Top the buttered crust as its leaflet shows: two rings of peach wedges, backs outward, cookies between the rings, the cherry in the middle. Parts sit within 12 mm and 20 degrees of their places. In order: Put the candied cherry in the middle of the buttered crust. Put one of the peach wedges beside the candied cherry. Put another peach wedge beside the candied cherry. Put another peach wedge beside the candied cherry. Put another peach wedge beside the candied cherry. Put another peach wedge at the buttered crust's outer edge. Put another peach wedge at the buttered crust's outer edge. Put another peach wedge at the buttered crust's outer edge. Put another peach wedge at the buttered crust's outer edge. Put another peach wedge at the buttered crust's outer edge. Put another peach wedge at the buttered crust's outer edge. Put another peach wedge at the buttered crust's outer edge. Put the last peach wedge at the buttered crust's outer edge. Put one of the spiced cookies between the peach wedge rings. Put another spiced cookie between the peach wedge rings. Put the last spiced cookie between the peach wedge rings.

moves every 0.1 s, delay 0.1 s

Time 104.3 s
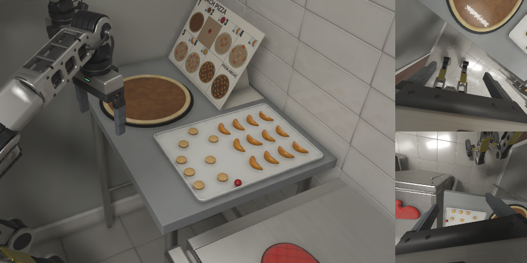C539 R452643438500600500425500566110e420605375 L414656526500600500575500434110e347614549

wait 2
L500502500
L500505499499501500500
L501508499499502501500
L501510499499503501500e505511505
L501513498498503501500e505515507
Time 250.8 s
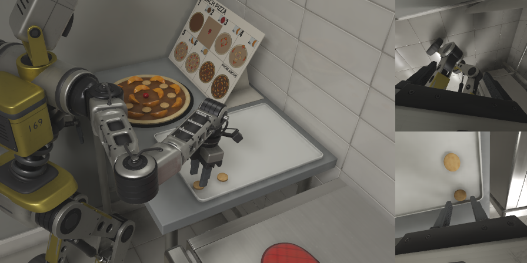C539 R508707459488599494546500411043e474652403 L389763559517597483599484506110e324723525

hold
hold
R500499500
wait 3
R500508501
R500516501500500501500
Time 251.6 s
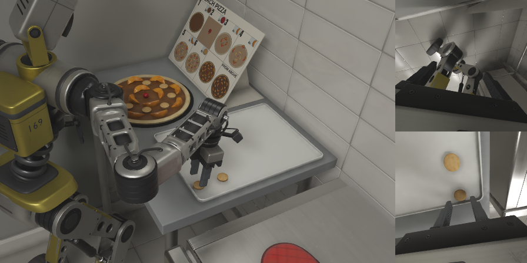C539 R508707459488599494546500411043e474652403 L389763559517597483599484506110e324723525

R500516501
R500510500
R500505500
hold
hold
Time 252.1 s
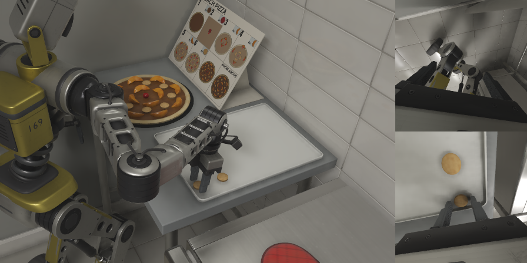C539 R508713460487599494545500411043e475652404 L389763559517597483599484506110e324723525

hold
R500500500500500500496
hold
R500500500500500500496
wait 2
R500500500500500500496
hold
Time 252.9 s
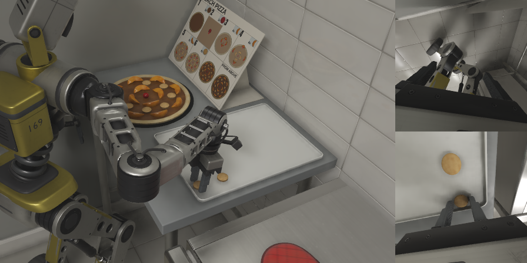C539 R508713460487599494545500411035e475652404 L389763559517597483599484506110e324723525

R500500500500500500496
hold
R500500500500500500496
hold
R500500500500500500496
R500494500500500500505
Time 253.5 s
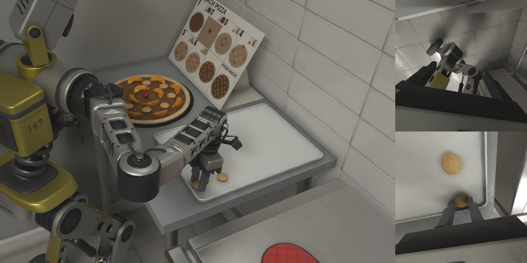C539 R508713460487599494545500411031e475652404 L389763559517597483599484506110e324723525

R500485500e498502499
R497478508500502500500e505503503
R493475523500506500500e517503507 Le500500500
R488479539500510500500
R484489553500513500500
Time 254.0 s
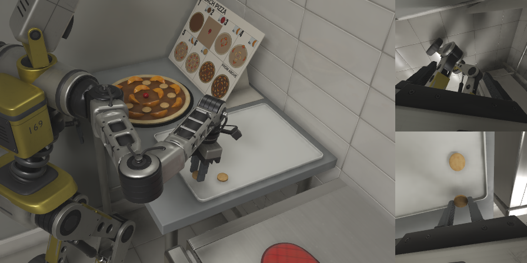C539 R507705464487599494542500409031e477653405 L389763559517597483599484506110e324724525

R480497560500515500500
R478500561500516500500
R477501561501516501500
R476501561501517501500
R475500561501517500500
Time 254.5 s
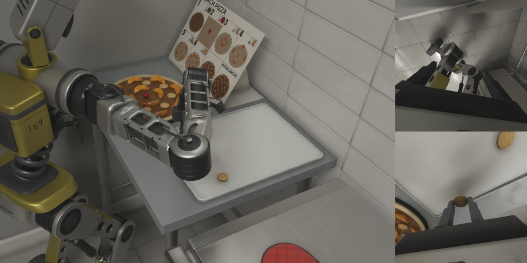C539 R496702495487599497516499401031e504653425 L389763559517597483599484506110e324723525

R474500560501517500500
R473500559501516500500e527506572
R472500559500516500500
R471500559501517500500
R470500558501517500500
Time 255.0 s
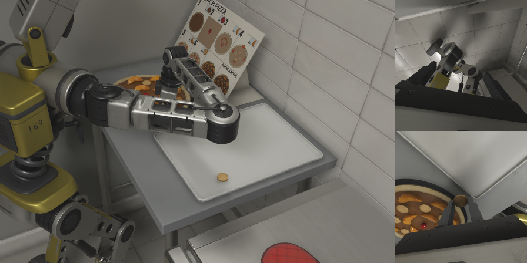C539 R482702527486599501486499401031e521657463 L389763559516597483599484506110e324724525

R469500557501517500500
R468500556501516500500
R467501556501516500500e483496561
R467500556501517500500
R467502553501516500500
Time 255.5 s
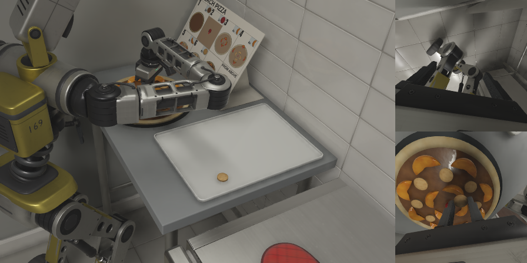C539 R464702558487599505457499410031e517658500 L389763559516597483599484506110e324724525

R468506549501515500500
R474512540501512500500
R483518527500508500500
R492520514501505500500
R499516505501502500500
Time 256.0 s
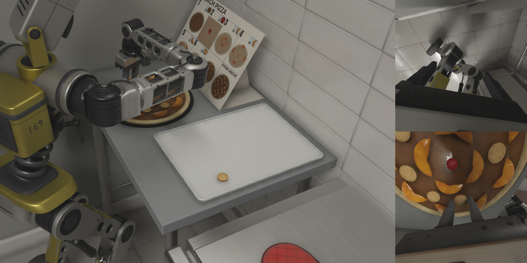C539 R448707581489599508437499423031e503659523 L389763559517597483599484506110e324724525

R501509501
R501504500
hold
hold
hold
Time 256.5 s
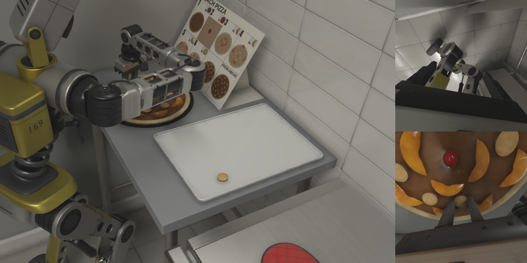C539 R448711582489599509435500424031e502662524 L389763559517597483599484506110e324724525

R501500500500500500512
hold
R500500500
hold
R500495500
R500485500
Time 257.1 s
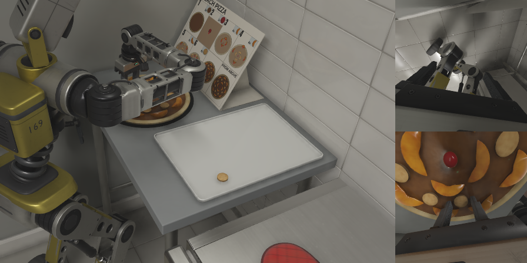C539 R448711582489599509435500424043e502662524 L389763559517597483599484506110e324724525

R504477493500499500500
R513474481500497499500e513483486
R524480466499495499500
R531489454498492499500
R535497448498491499500
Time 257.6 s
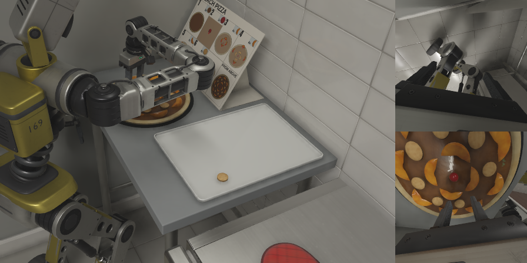C539 R453701574490599508438500421043e508656517 L389763559517597483599484506110e324724525

R537500446499491498500
R537501446499491498500
R536501446498491498500
R536501446498491498500
R537500446498491499500
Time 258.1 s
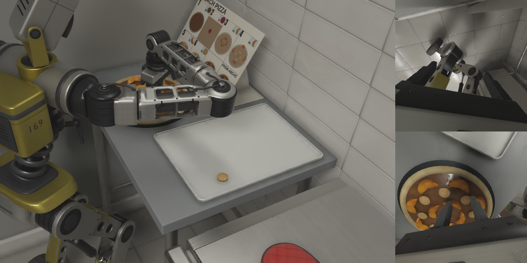C539 R475700543492600505454501411043e521657486 L389763559517597483599484506110e324724525

R537500445498491499500
R536501445498491498500
R536500446499491498500
R537500446499491498500
R537500446499491498500
